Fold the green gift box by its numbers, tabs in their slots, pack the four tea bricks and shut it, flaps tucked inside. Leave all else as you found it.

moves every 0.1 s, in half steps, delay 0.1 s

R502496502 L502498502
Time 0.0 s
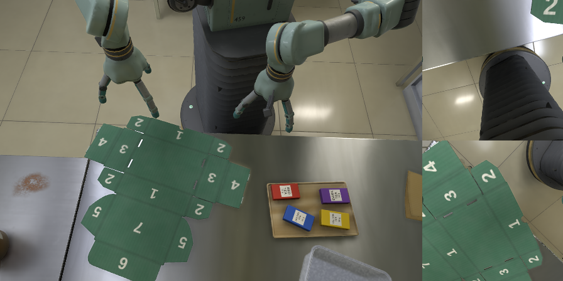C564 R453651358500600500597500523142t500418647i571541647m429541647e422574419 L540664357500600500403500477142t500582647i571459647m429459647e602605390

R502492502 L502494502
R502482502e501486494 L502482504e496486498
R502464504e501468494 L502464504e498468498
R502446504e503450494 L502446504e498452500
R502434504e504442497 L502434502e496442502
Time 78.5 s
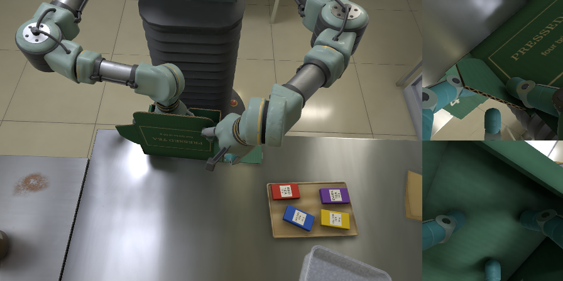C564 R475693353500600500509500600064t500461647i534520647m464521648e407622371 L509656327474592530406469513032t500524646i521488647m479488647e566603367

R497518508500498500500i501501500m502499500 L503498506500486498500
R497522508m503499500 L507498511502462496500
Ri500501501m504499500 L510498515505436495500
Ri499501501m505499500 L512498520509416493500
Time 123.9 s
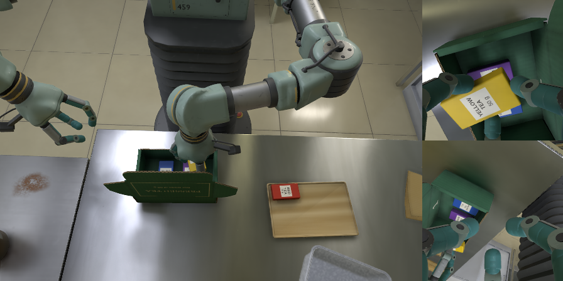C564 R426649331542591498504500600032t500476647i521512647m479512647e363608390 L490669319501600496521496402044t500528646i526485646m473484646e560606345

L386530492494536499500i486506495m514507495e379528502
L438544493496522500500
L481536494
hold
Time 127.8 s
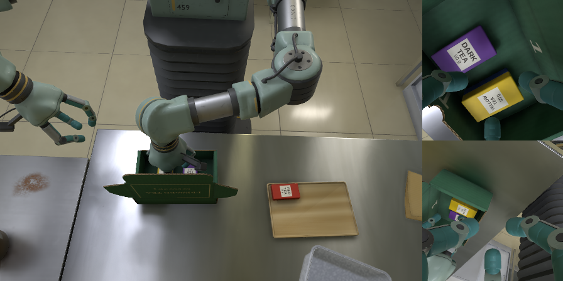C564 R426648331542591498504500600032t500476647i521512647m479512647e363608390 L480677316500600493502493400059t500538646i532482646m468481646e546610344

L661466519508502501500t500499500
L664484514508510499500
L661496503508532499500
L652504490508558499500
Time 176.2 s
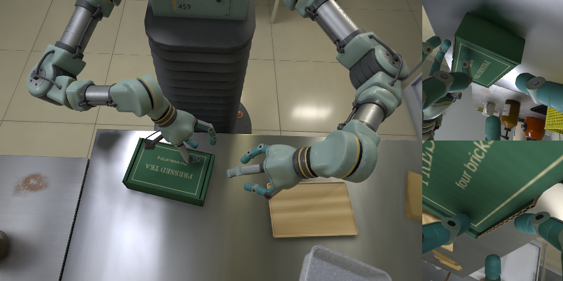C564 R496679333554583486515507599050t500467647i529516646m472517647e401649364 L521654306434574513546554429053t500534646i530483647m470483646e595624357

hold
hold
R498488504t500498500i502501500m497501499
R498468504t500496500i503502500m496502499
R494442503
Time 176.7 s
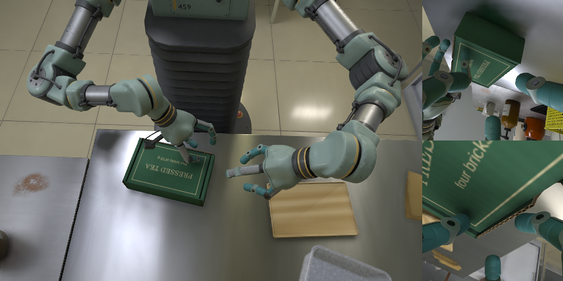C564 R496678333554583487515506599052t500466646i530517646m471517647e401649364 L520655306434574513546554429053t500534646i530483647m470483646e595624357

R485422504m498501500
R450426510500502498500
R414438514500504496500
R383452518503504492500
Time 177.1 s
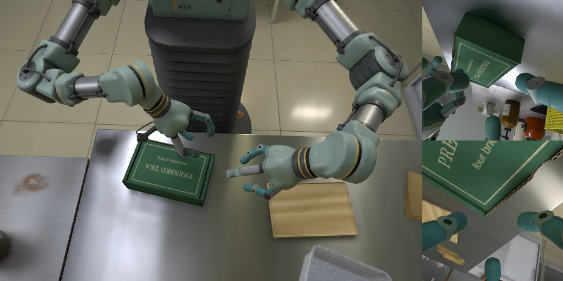C564 R492667334554583487515505599058t500463646i532518646m468518646e399642362 L520655306434574513546554429053t500534646i530483647m470483646e595624357

R367460520503504492500
R362464522503504492500
R362464522501504492500
R364466522503504492500
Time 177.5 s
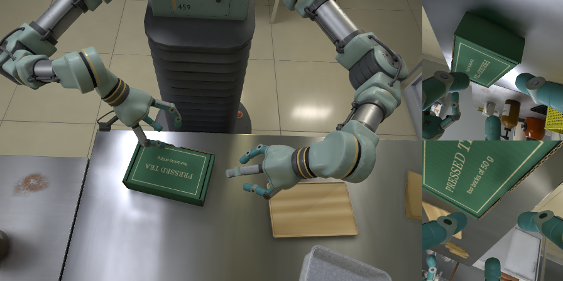C564 R470661337557581487518503598058t500463646i532518646m468518646e381639374 L520654306434574513546554429053t500534646i530483647m470483646e595624357

R364466522503504492500
R367466520503506492500
R373466519501506492500
R393472515501504494500
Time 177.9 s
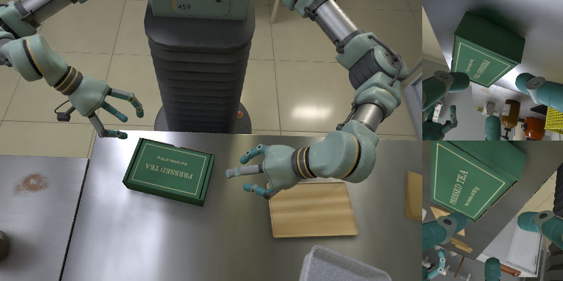C564 R450656340560579486521501598058t500463646i532518646m468518646e365635391 L520654306434574513546554429053t500534646i530483647m470483646e595624357

R422478513501502494500
R457486509
R481492504
hold
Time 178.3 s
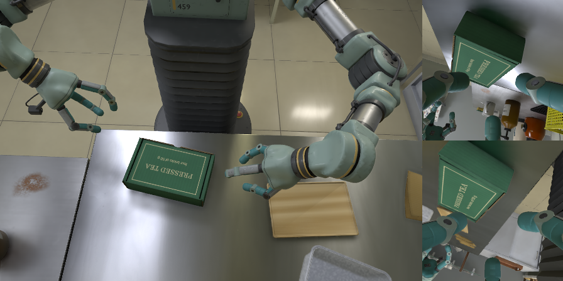C564 R435652342563576485523500597058t500463646i532518646m468518646e357630403 L520654306435574513546554429053t500534646i530483647m470483646e595624357

hold
hold
hold
hold
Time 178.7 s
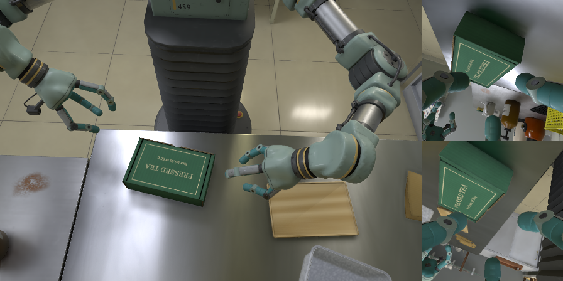C564 R434652342563576485523500597058t500463646i532518646m468518646e357630404 L520655306435574513546554429053t500534646i530483647m470483646e595624357

hold
hold
hold
hold
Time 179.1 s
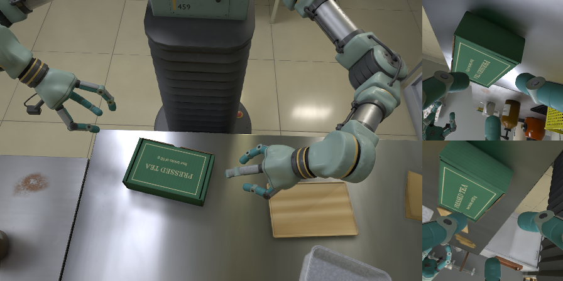C564 R434652342563576485523500597058t500463646i532518646m468518646e357630404 L520654306435574513546554429053t500534646i530483647m470483646e595624357

done
